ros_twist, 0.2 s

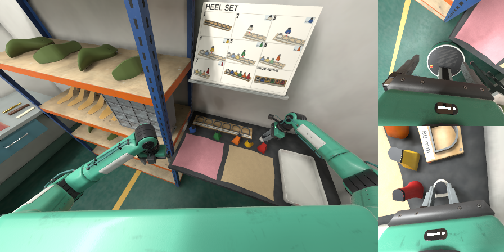R 611 -523 38, 13 28 -95, 91 -41 0, 30. L 398 145 154, 0 0 -100, 0 -100 0, 110. Base. Camera 133 -4 730, 65 -1 -76, -2 -100 0

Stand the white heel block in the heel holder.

right_twist: {linear: {x: 0.031, y: 0.136, z: 0.099}, angular: {x: 0.01, y: 0.01, z: -0.58}}
right_gripper: {position: 0.021}
left_twist: {linear: {x: 0.000, y: 0.000, z: 0.000}, angular: {x: 0.00, y: 0.00, z: 0.00}}
left_gripper: {position: 0.110}
cmd_vel: {linear: {x: 0.000, y: 0.000}, angular: {z: 0.00}}
